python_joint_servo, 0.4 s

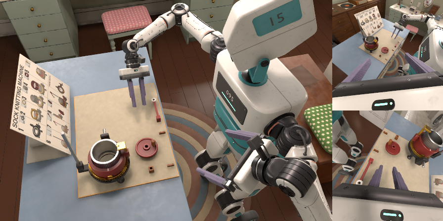R joints 86 84 -91 107 -54 64 -84, 421 -279 109, 14 66 -74, 98 3 21, 36. L joints 91 71 -31 107 -46 97 4, 337 228 430, 22 -74 -64, -86 -45 22, 128. Torso joints 362. Base. Camera 612 559 1161, -22 -57 -79, -93 38 -2
right.servo_j([1.508, 1.466, -1.586, 1.866, -0.939, 1.119, -1.463])
right.gripper.move(0.036)
left.servo_j([1.580, 1.240, -0.546, 1.864, -0.801, 1.695, 0.061])
left.gripper.move(0.128)
torso.move(0.362)
base.move(0.000, 0.000, 0.000)

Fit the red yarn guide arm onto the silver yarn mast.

right.servo_j([1.360, 1.629, -1.674, 1.938, -0.710, 1.007, -1.586])
